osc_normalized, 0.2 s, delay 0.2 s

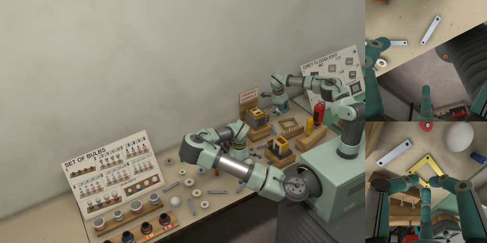R 661 -260 106, 2 -22 -98, 13 -97 22, 17, tips 0 -22 144, 12 7 143, -12 7 143. L 389 200 149, 0 0 -100, 0 -100 0, 142, tips 0 112 126, 61 -35 147, -62 -36 147. Base. Camera -520 794 1344, 72 -28 -63, -44 -89 -12

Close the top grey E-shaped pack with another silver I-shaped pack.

[0.002, 0.003, -0.023, 0.000, 0.000, 0.000, 0.58, 0.000, -0.041, 0.021, 0.058, 0.034, 0.031, -0.057, 0.031, 0.031, 0.000, 0.000, 0.000, 0.000, 0.000, 0.000, -1.00, 0.000, 0.000, 0.000, 0.000, 0.000, 0.000, 0.000, 0.000, 0.000, 0.000, 0.000, 0.000]
